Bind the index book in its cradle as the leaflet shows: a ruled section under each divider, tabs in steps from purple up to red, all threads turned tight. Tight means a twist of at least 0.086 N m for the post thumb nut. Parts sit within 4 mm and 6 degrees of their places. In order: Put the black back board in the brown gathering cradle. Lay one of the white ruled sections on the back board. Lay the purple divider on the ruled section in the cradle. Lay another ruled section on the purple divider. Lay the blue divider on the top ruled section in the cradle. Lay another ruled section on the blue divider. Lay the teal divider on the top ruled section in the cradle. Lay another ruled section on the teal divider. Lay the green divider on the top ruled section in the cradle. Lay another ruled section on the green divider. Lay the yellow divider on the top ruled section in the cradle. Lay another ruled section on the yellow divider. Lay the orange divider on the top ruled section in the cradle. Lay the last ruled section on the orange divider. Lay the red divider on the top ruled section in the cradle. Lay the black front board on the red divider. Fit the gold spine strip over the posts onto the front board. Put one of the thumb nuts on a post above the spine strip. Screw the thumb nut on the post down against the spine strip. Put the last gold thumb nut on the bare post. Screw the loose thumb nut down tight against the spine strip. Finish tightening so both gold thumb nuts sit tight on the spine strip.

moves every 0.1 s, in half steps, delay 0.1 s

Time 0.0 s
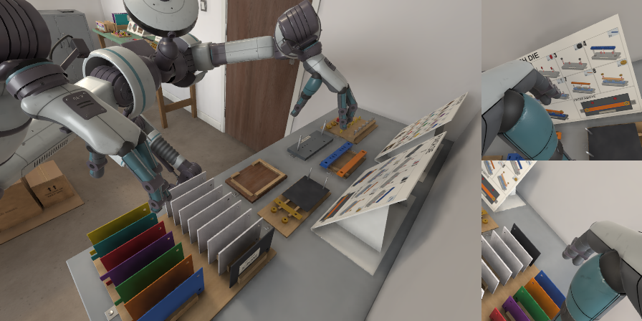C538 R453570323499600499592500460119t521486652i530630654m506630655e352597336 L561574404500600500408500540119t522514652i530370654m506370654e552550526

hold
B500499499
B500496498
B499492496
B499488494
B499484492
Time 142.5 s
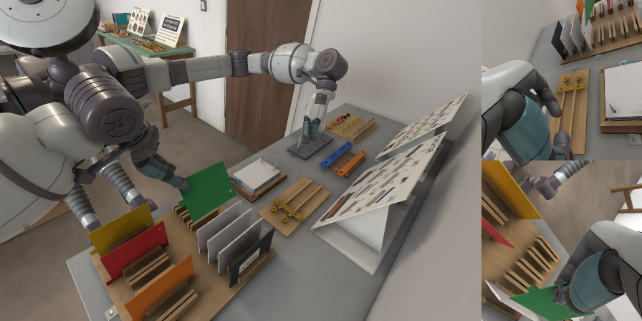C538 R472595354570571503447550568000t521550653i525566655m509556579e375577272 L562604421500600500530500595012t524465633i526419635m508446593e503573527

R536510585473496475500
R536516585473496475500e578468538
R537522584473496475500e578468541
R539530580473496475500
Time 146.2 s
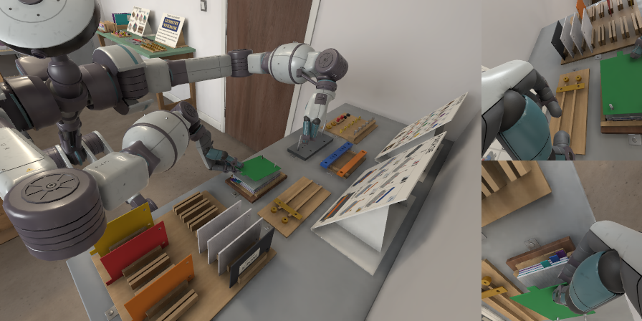C538 R504627410596518479485597518000t521550653i525566655m509556579e430577314 L562604421500600500530500595012t524465633i526419635m508446593e503573527

R501502502495500506500t503514495i502487495
R500502500t501505499i501496499
R500500497498500501500t500499500i500501500
R501500494
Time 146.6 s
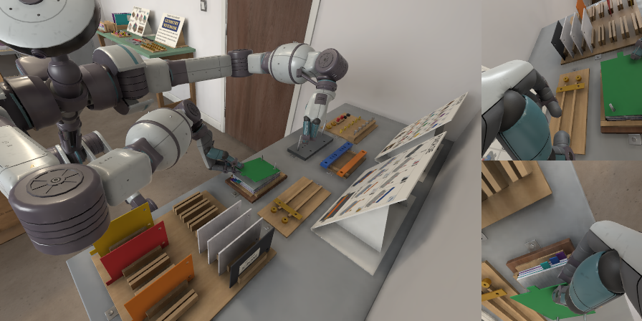C538 R504628410596520479483597515000t521549653i525567655m509556579e431577315 L562604421500600500530500595012t524465633i526419635m508446593e503573527

Rt500499500
R500500497501500504500i500500499
R502498499503500510500t500497500i499502500e499490498
R503496498504500517500t501493500i499507500m500499504
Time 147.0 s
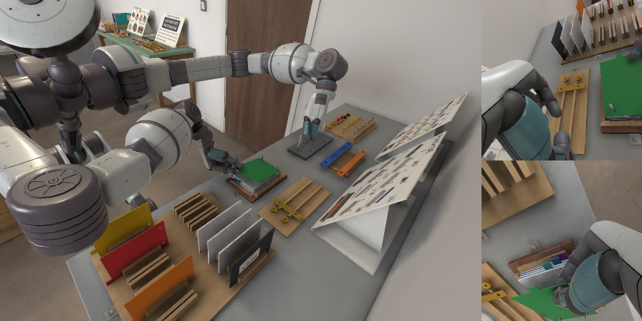C538 R505628409595524479479597516000t521547653i525569655m509556579e431576314 L562604421500600500530500595012t524465633i526419635m508446593e503573527

R502496496506500523500t501492500i499509500m500497505
R501496494506500525500t500495500i499506500m500496507
R499496491505500524500t500498500m500500507
R495496486504500519500m500501505
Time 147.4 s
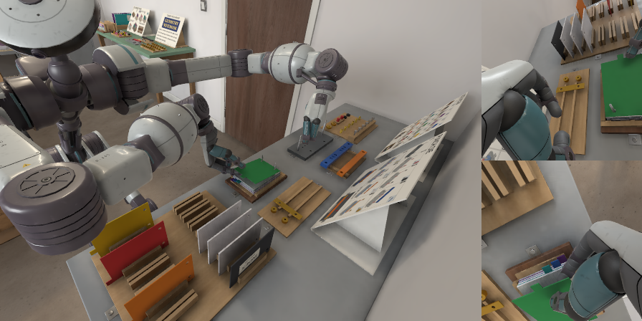C538 R504628408589541481463591519004t521541653i524577655m509553586e430575313 L562604421500600500530500595012t524465633i526419635m508446593e503573527

R489498481503500515500i500499500m500502504
R483490480506502513500m500500503
R479480481511504512500
R478464483516506513500m499500503e476492470
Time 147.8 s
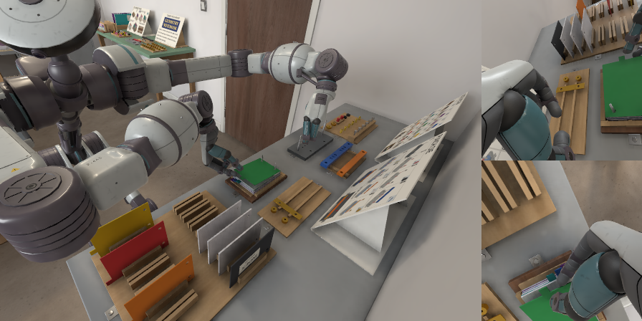C538 R501626404584551482454585524004t521540653i524576655m509554591e427575309 L562604421500600500530500595012t524465633i526419635m508446593e503573527

R478452486522506517500
R475442486525506519500
R477444482528508519500
R481452467528508519500
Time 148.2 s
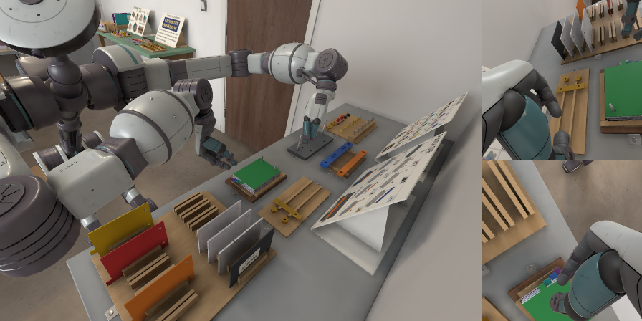C538 R495615400576564489445573542004t521540653i524576655m508554593e421575302 L562604421500600500530500595012t524465633i526419635m508446593e503573527

R485464452528508519500
R488474435531508520500
R490482424531508520500
R492486415528510519500
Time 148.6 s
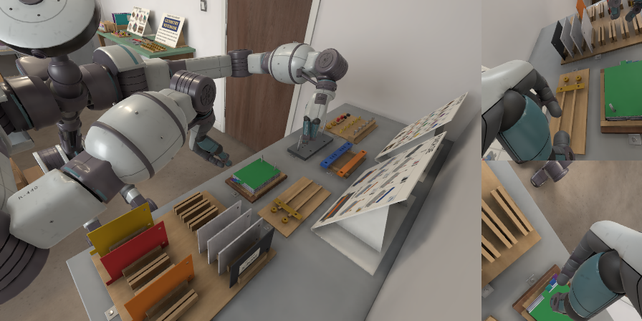C538 R491609388566576500439553559004t521540653i524576655m508554593e409581292 L562604421500600500530500595012t524465633i526419635m508446593e503573527

R492488415528510519500
R493488417528508519500
R493488417528508519500
R493488417528508519500
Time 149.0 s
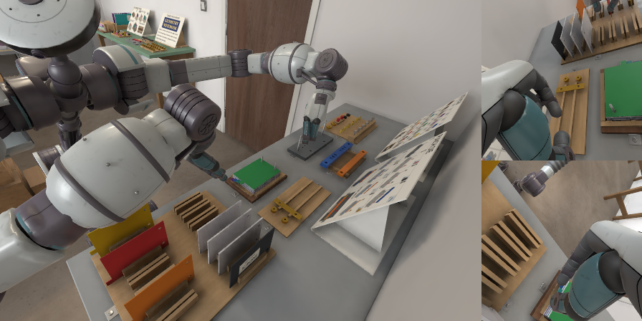C538 R489607372556582512437533571004t521540653i524576655m508554593e400587285 L562604421500600500530500595012t524465633i526419635m508446593e503573527

R493490417528508519500
R493490417528508519500
R491494418528508519500
R492502423525508519500
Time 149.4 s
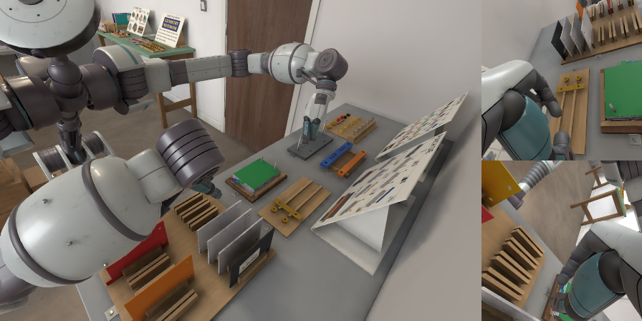C538 R487604354545585527439507579004t521540653i524576655m508554593e390594280 L562604421500600500530500595012t524465633i526419635m508446593e503573527

R490512431525508519500
R489520439524506517500
R487524448520506515500
R491520463515506511500
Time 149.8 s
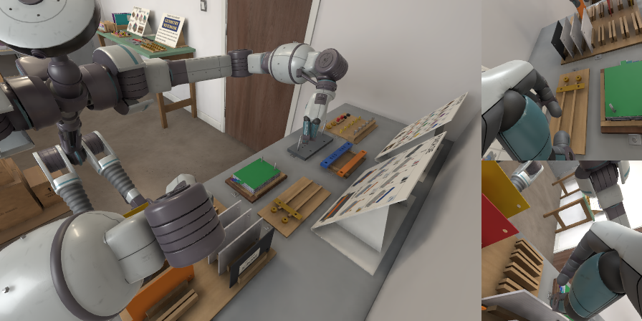C538 R483608339534583543444481581004t521540653i524576655m508554593e382602277 L562604421500600500530500595012t524465633i526419635m508446593e503573527

R494514477510504507500
R497508490
hold
hold
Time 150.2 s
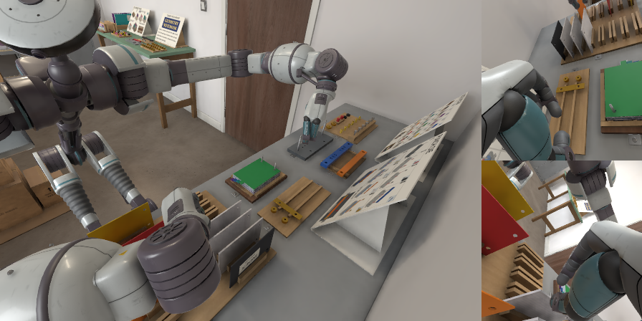C538 R483610336532582547446476581004t521540653i524576655m508554593e380604277 L562604421500600500530500595012t524465633i526419635m508446593e503573527

hold
R500506500
R498512501
R498522501
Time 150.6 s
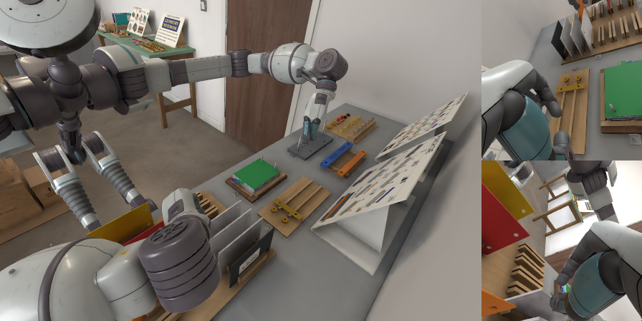C538 R483610336532583546446476581004t521540653i524576655m508554593e380604277 L562604421500600500530500595012t524465633i526419635m508446593e503573527

R500530500t500502500i500499500
R500536500t500505500i501495500
R500536500t500505500e490510500
R500528500t500505500i501495500
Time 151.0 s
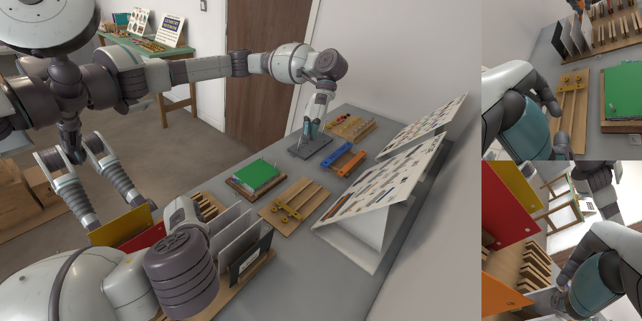C538 R482618336532583546446476581000t522544653i524572655m508554593e379607277 L562604421500600500530500595012t524465633i526419635m508446593e503573527

R500516500t500505500i500495500
Rt500505500i500496500
R500502500t500505500i501495500
Rt500507497i501493497m500500499
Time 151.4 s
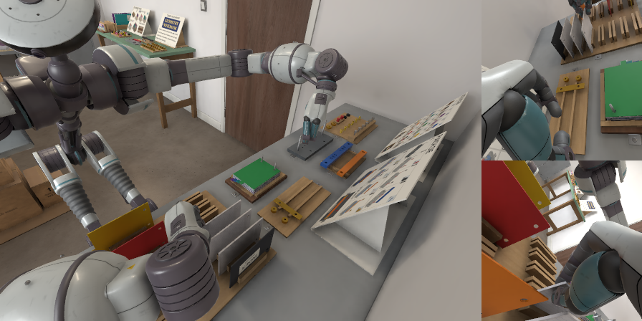C538 R482620336532583546446476581000t521548654i524569656m508554593e378608277 L562604421500600500530500595012t524465633i526419635m508446593e503573527

Rt502514494i503485493m501499496
Rt503521491i504479490
Rt503520492m500500496
Rm500500496
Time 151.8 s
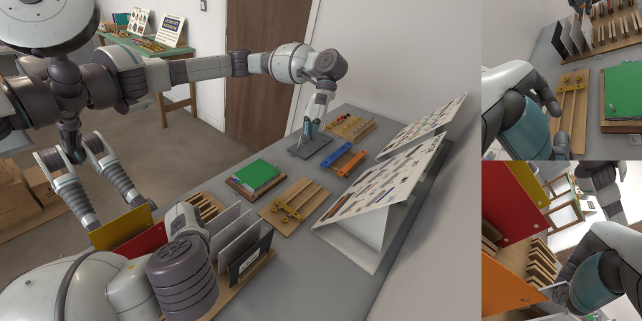C538 R482621336532583546446476581000t522550652i527567654m509554589e378608277 L562604421500600500530500595012t524465633i526419635m508446593e503573527

Ri501480492m500500496
Rt502518493m500500496
hold
R500498500m500500496
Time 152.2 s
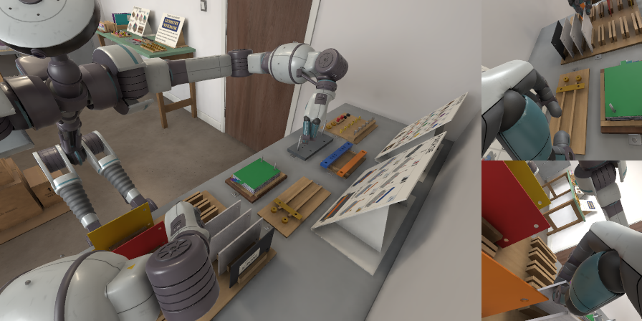C538 R482621336532583546446476581000t521550652i526567655m509554584e378608277 L562604421500600500530500595012t524465633i526419635m508446593e503573527

R500490500
R500480500m500500496
R500460500
R500442500t504519493m500501498
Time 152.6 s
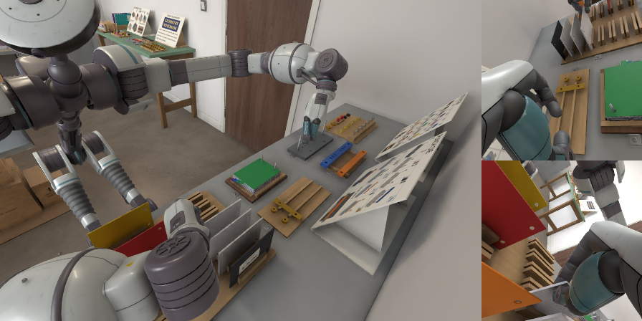C538 R482616336532583546446476581000t521550652i526567655m509554580e379606277 L562604421500600500530500595012t524465633i526419635m508446593e503573527

R500424500
R501414502
R501416509498500497500
R503428518493500493500
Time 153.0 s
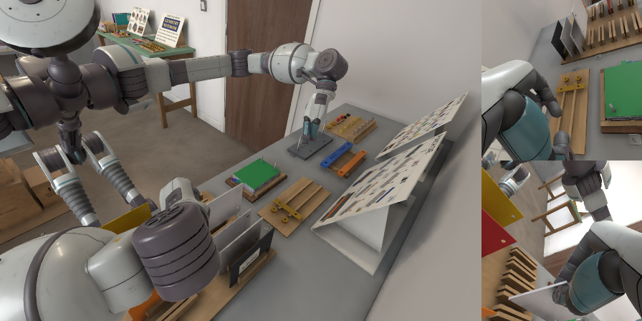C538 R483598337533583545446477581000t521550652i526567655m509555579e382597277 L562604421500600500530500595012t524465633i526419635m508446593e503573527

R505452531485498489500
R507476544481496484500
R508494556476496480500
R508504560474496477500
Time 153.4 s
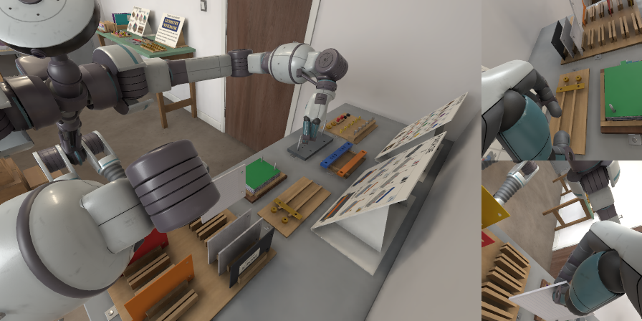C538 R485592345542584534443495582000t521550652i526567655m509555579e385590277 L562604421500600500530500595012t524465633i526419635m508446593e503573527

R508506560474496477500
R507506559474498477500
R509506557474498477500
R508508560474496477500
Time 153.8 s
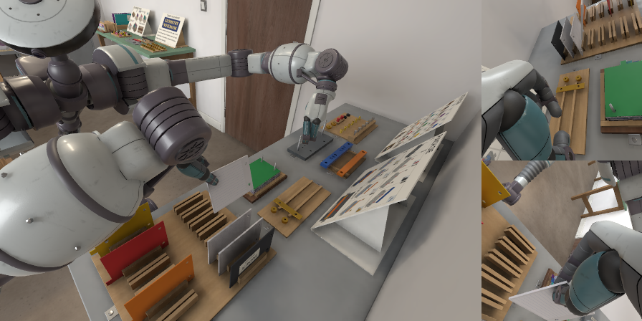C538 R487593358556581518443522579000t521550652i526567655m509555579e389586278 L562604421500600500530500595012t524465633i526419635m508446593e503573527

R508508560472496478500
R510508559472496478500
R510506559474496477500
R509508557474496477500t505519493m500501499
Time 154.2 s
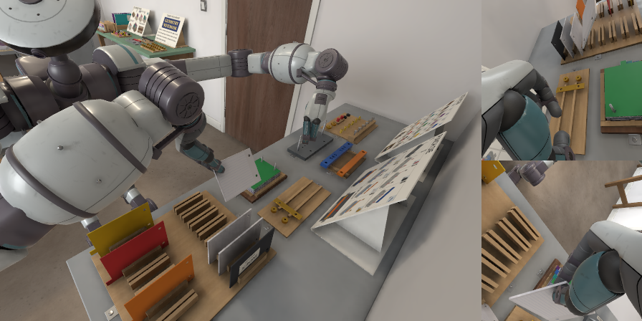C538 R490595370568573503446547570000t521550652i526567655m509555579e395579282 L562604421500600500530500595012t524465633i526419635m508446593e503573527

R507508559473496475500
R509510557471496476500
R509514557472496478500
R510520556474496477500
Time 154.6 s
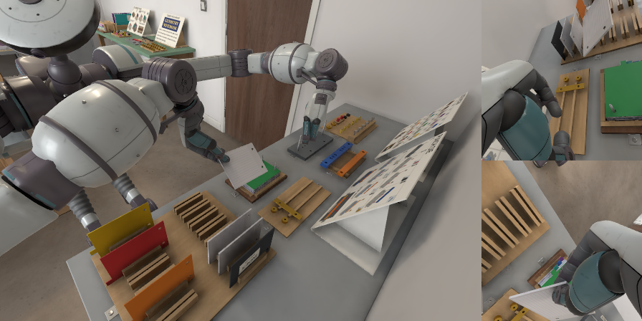C538 R493596383580559491455569556000t522549653i526567655m509556578e404573287 L562604421500600500530500595012t524465633i526419635m508446593e503573527

R511530554474496477500e541474534
R511538551472496478500
R513542550472496478500
R513544550472496478500
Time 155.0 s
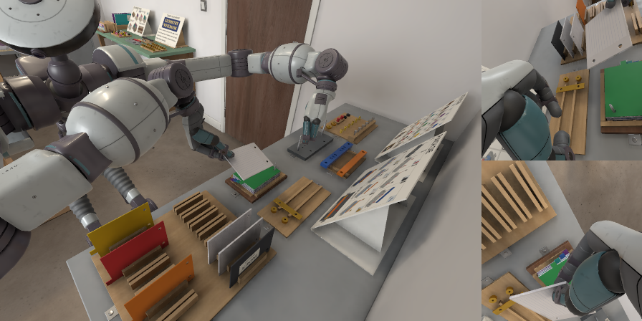C538 R495602392588544484465584541000t522549653i526567655m509556578e411569293 L562604421500600500530500595012t524465633i526419635m508446593e503573527

R512546548474496477500
R512544545475496478500
R513540540478498483500
R513536532485500489500e536498541
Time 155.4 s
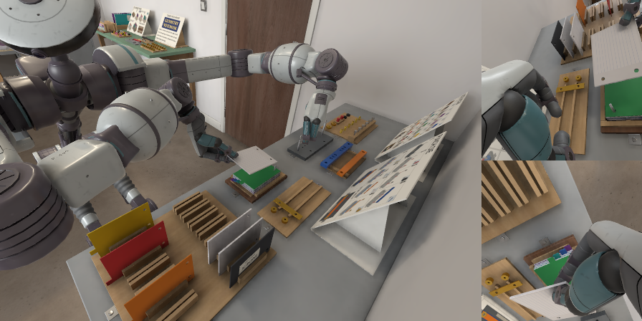C538 R499612404595524480480596521000t522549653i526567655m509556578e424568307 L562604421500600500530500595012t524465633i526419635m508446593e503573527

R512528521493500493500
R510516510
Rt506519493i502481492
R500502500
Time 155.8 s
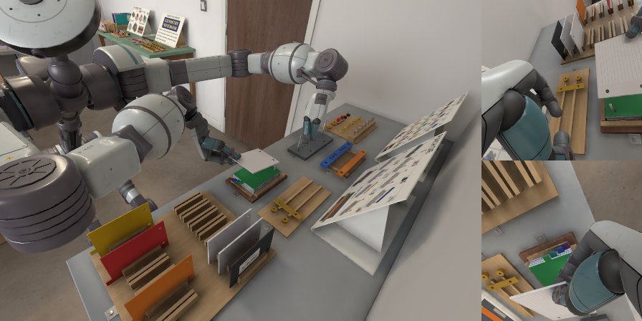C538 R501615407596520479483597518000t522549653i525567655m509556578e428569311 L562604421500600500530500595012t524465633i526419635m508446593e503573527

hold
hold
R502504503499500498500
R506508505498500497500
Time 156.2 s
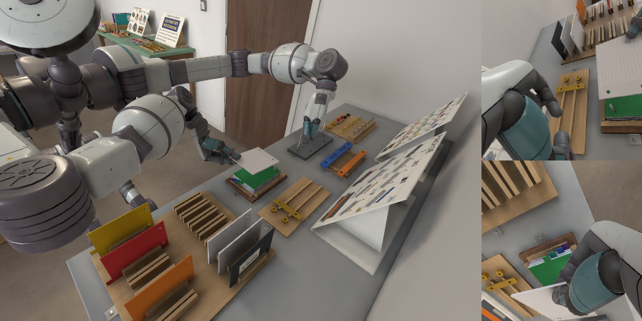C538 R501616407596520479484597517000t522549653i525567654m509556578e428569311 L562604421500600500530500595012t524465633i526419635m508446593e503573527

R509512509497500495500
R511514512495500493500
R511516512495500493500
R510516507497500495500
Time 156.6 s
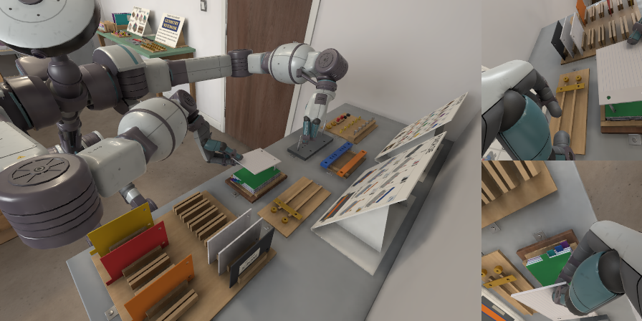C538 R504619409596515478488598514000t522549653i525567654m509556578e430570314 L562604421500600500530500595012t524465633i526419635m508446593e503573527

R505516504
R501514502
R500512500
R500512500
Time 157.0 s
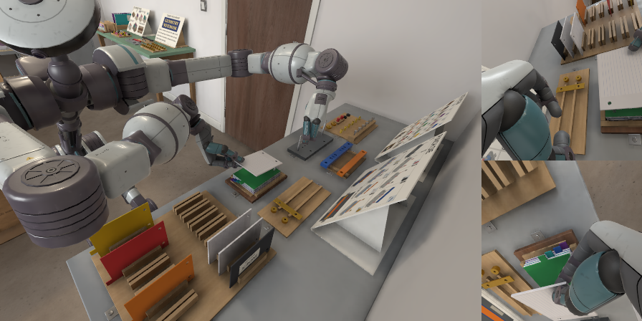C538 R504622410596514478488598514000t522549653i525567654m509556578e431573315 L562604421500600500530500595012t524465633i526419635m508446593e503573527

R500510500
R500506500
hold
hold
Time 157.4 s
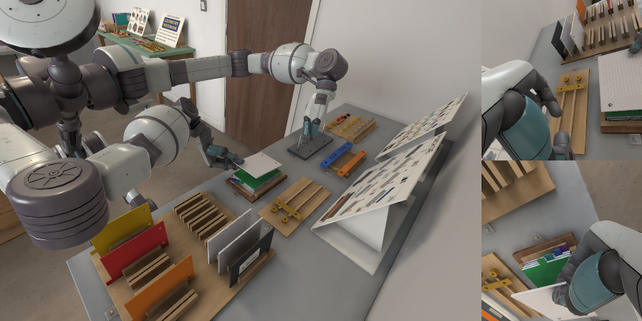C538 R504623410597514478489598514000t522549653i525567654m509556578e431574315 L562604421500600500530500595012t524465633i526419635m508446593e503573527

hold
R500502500
hold
R500506500e500496500
R497510500499500498500
R498512501
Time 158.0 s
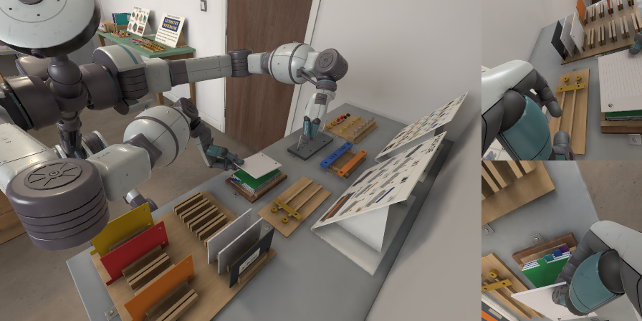C538 R504624410597514478489598514000t522549653i525567654m509556578e431573316 L562604421500600500530500595012t524465633i526419635m508446593e503573527

R500514500
R502512499
R499510498
hold
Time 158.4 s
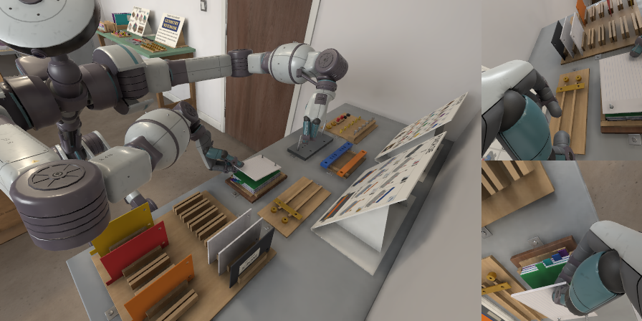C538 R504627409597514478489599513000t522549653i525567654m509556578e431575316 L562604421500600500530500595012t524465633i526419635m508446593e503573527

hold
hold
R500498500498500501500
R501498502496500505500
R501498502495500506500
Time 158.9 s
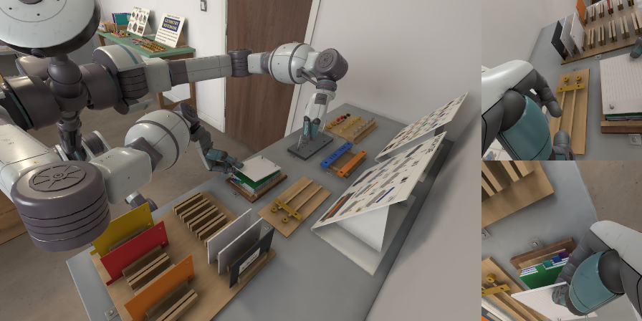C538 R504627409596514478488599512000t522549653i525567654m509556578e432575316 L562604421500600500530500595012t524465633i526419635m508446593e503573527

R501500502495500506500t505515495i502486495
R502500499t502505498i501495498
R500500497498500501500t500499500i500501500
R499500496
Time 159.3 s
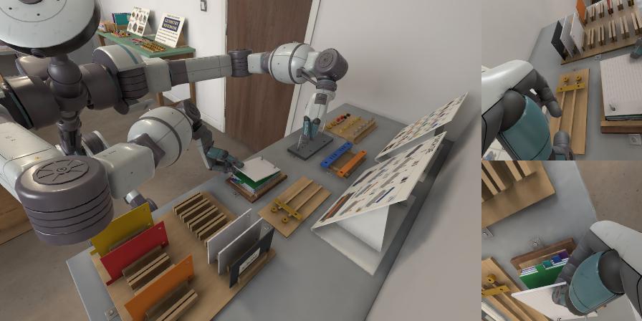C538 R504627410596517478485598510000t522549653i525568655m509556578e433574317 L562604421500600500530500595012t524465633i526419635m508446593e503573527

R499500496i500501500
R500498497501500504500t501499500
R502498499503500510500t501497500i500502500
R503498498504500517500t500493500i499506500m500498503e498490497
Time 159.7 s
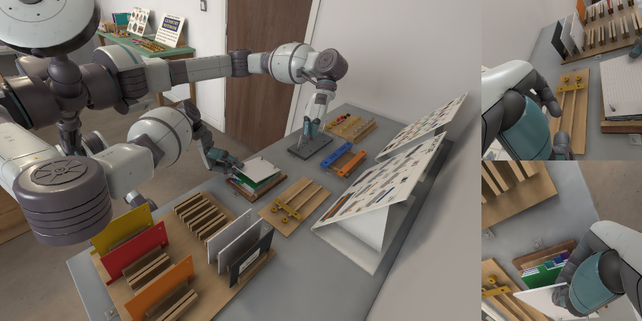C538 R504627409596520478482598510000t521547653i525570655m509556578e432573317 L562604421500600500530500595012t524465633i526419635m508446593e503573527

R504498495505502524500i499507499m500499505
R504494495507500527500i499504500m500499510
R501496494507500527500
R496496488505500521500m500500505
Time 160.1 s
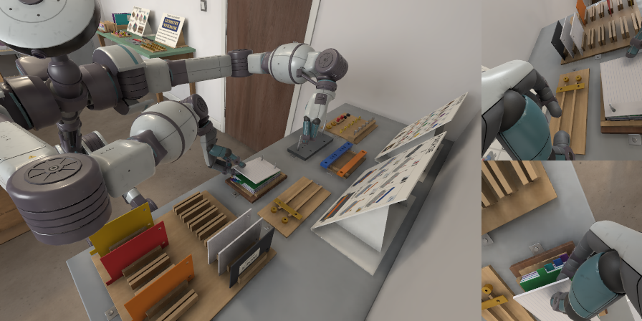C538 R505627408591537479465593514004t521541653i524577655m509554585e431572316 L562604421500600500530500595012t524465633i526419635m508446593e503573527

R491496484504500517500m500500503
R486494480506502513500m500500503
R483486480508502511500
R480472482514504512500m500500503
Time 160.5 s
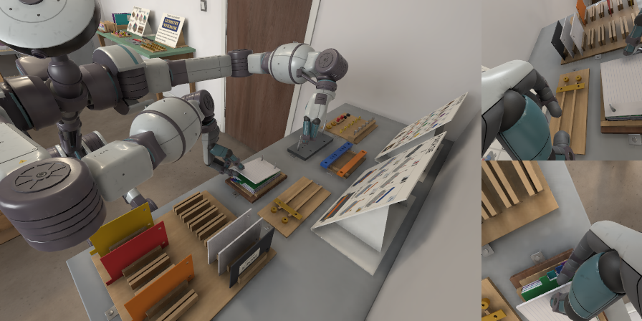C538 R503627405586547480456588517004t521540653i524576655m509554590e430572313 L562604421500600500530500595012t524465633i526419635m508446593e503573527

R477460485520506515500
R475450486524508517500e472494468
R472444485527508518500e470500465
R467448477527508518500e464510459
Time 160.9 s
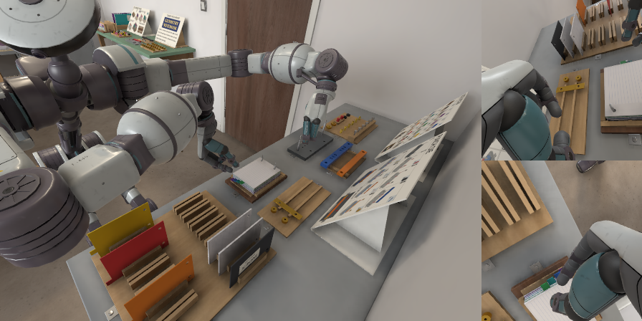C538 R497618401578560485446578533004t521540653i524576655m509554593e423572304 L562604421500600500530500595012t524465633i526419635m508446593e503573527

R456462465527508518500e453518450
R444472449526508516500
R435482436526508516500
R429488428524508517500
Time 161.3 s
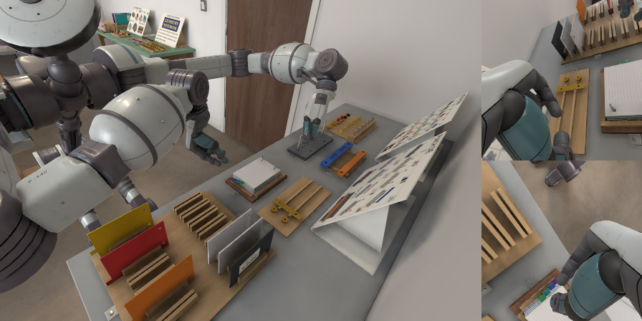C538 R486610393570572494440562550004t521540653i524576655m509554593e409577292 L562604421500600500530500595012t524465633i526419635m508446593e503572527

R428490426523508515500
R426492427523508515500
R426492427523506515500
R425492425522506517500
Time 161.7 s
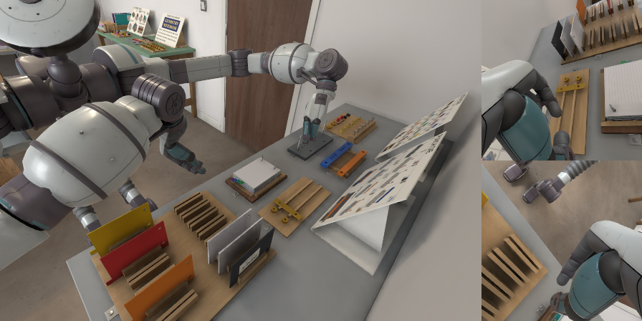C538 R469608377561579504437545563004t521540653i524576655m509554593e388586278 L562604421500600500530500595012t524465633i526419635m508446593e503572527

R425492425522508517500
R426492427523508515500e389522461
R427492424523506515500e385518466
R427492424523506515500
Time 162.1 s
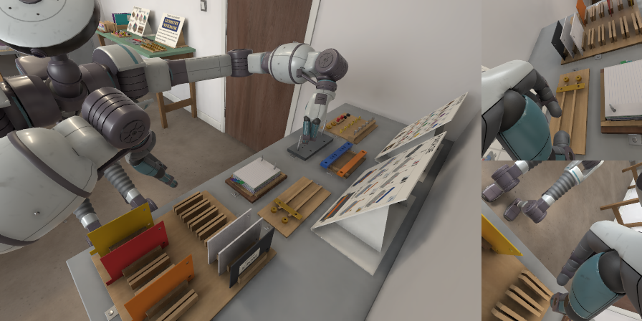C538 R455606364554583513437530572004t521540653i524576655m509554593e370590271 L562604421500600500530500595012t524465633i526419635m508446593e503573527

R427492424524508517500
R425492425523508518500
R428494426522506517500
R434502434524506517500
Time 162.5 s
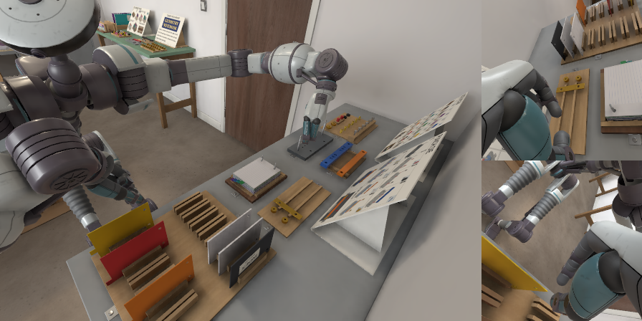C538 R436604346544585527439507579004t521540653i524576655m509554593e338595266 L562604421500600500530500595012t524465633i526419635m508446593e503573527

R440512439524508517500
R450520450524508517500
R460526460523506518500
R472524474518504515500
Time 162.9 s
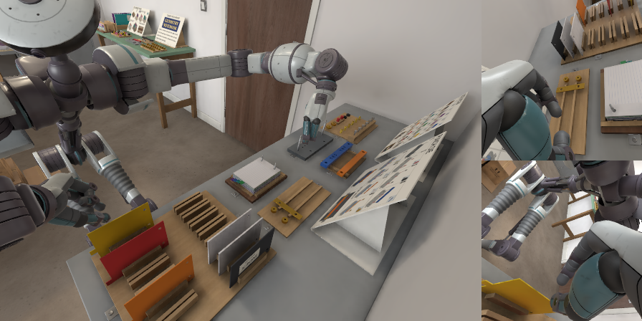C538 R425606335537584539443488581004t521540653i524576655m509554593e323597266 L562604421500600500530500595012t524465633i526419635m508446593e503573527

R483518483511504509500
R493508493505502504500
hold
R500500500
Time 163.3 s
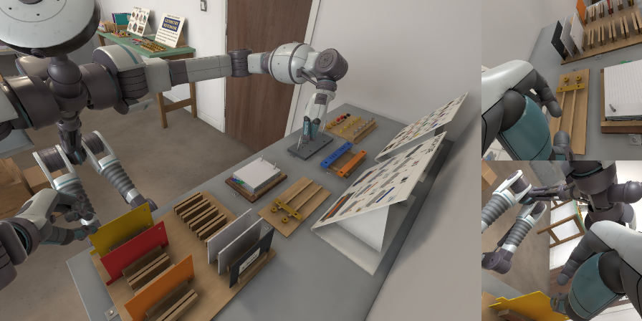C538 R420609331533582546446476581004t521540653i524576655m509554593e317599267 L562604421500600500530500595012t524465633i526419635m508446593e503573527

hold
hold
R500504500
R500510500
R500518497e496500501
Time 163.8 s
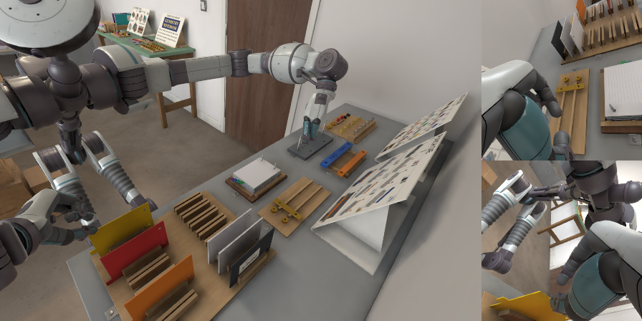C538 R420610331533583546446476581004t521540653i524576655m509554593e317600267 L562604421500600500530500595012t524465633i526419635m508446593e503573527

R500524497e494500502
R500528497
R500530500i500498500
R500532500t500504500i501495500
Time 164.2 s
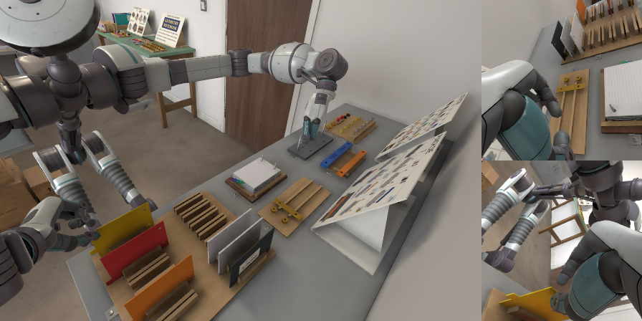C538 R420616331533583546446476581004t521540653i524576655m509554593e315601268 L562604421500600500530500595012t524465633i526419635m508446593e503572527

R500528500
R500520500i501495500
R500514500t500503500i500495500
Rt500503500i500495500
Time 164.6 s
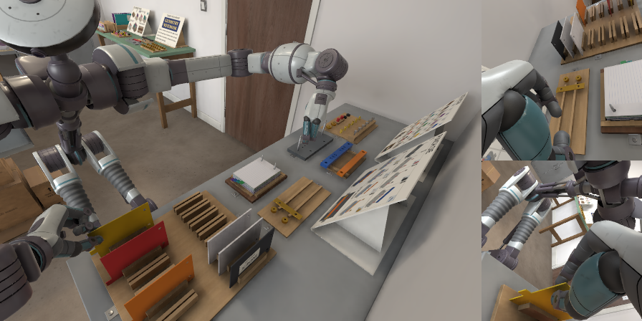C538 R420621331533583546446476581000t521544653i525570655m509554593e314602268 L562604421500600500530500595012t524465633i526419635m508446593e503572527

R500502500t500503500i501495500
Rt500503501
Rt500499500i500499499
Rt501506498i501492497m500500499
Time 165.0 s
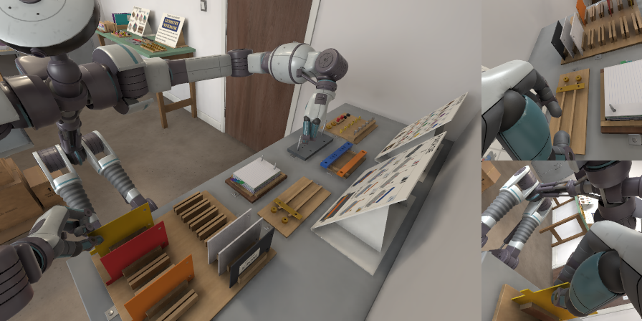C538 R420621331533583546446476581000t521546654i525566655m509554593e314602268 L562604421500600500530500595012t524465633i526419635m508446593e503572527

Rt501513495i502486495m500500496
Rt502518493i503482493
Rm500500496
Rt502518494m500500496
